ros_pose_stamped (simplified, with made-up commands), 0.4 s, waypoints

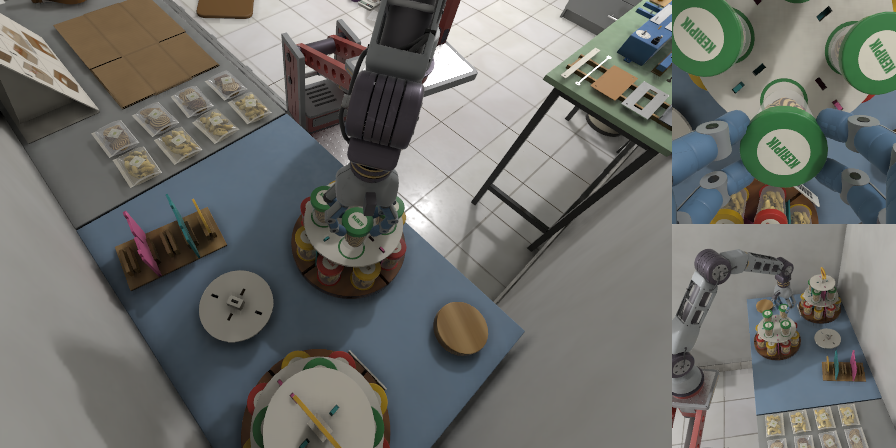R 729 -416 1005, 1 0 -100, 45 89 0, 41, tips 19 -29 146, 18 28 146, -18 28 146, -18 -28 146. Base. Camera 971 -628 1543, -41 28 -87, 47 88 7
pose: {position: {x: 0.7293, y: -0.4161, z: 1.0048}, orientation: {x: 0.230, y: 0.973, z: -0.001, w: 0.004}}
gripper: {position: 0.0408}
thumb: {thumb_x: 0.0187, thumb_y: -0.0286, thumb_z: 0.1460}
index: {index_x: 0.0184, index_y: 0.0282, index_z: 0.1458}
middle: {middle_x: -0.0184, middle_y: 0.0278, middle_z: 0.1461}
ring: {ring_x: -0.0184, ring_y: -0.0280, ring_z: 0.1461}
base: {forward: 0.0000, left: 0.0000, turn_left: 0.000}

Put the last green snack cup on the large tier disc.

pose: {position: {x: 0.7294, y: -0.4158, z: 0.9703}, orientation: {x: 0.230, y: 0.973, z: -0.002, w: 0.005}}
gripper: {position: 0.0264}
thumb: {thumb_x: 0.0184, thumb_y: -0.0196, thumb_z: 0.1434}
index: {index_x: 0.0184, index_y: 0.0148, index_z: 0.1424}
middle: {middle_x: -0.0184, middle_y: 0.0141, middle_z: 0.1426}
ring: {ring_x: -0.0184, ring_y: -0.0144, ring_z: 0.1426}
base: {forward: -0.0001, left: 0.0001, turn_left: 0.000}
